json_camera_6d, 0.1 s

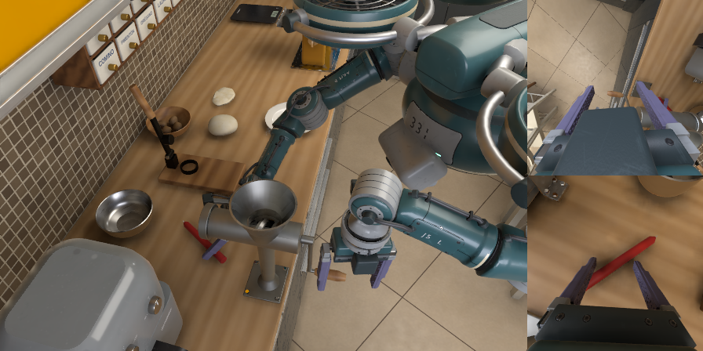R -143 171 1099, -55 61 57, -6 -71 70, 69. L 143 180 723, -1 67 75, -100 3 -4, 80. Camera 913, -5 -70 -71
{"right": {"position": [-0.143, 0.171, 1.099], "rotation": [-0.834, -0.351, -0.425, -0.058, -0.711, 0.701], "gripper": 0.069}, "left": {"position": [0.143, 0.180, 0.723], "rotation": [0.053, 0.745, -0.665, -0.999, 0.035, -0.041], "gripper": 0.080}}

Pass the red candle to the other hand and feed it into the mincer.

{"right": {"position": [-0.143, 0.171, 1.099], "rotation": [-0.834, -0.352, -0.424, -0.057, -0.711, 0.701], "gripper": 0.029}, "left": {"position": [0.143, 0.180, 0.723], "rotation": [0.053, 0.744, -0.665, -0.999, 0.035, -0.041], "gripper": 0.080}}
